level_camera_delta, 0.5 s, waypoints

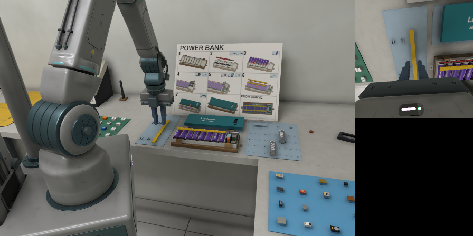R -101 456 873, 0 100 0, 96 0 -29, 20. Base. Camera 501, -4 46 89, 100 8 0

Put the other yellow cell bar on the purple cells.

R501531500500500500500 B500500500
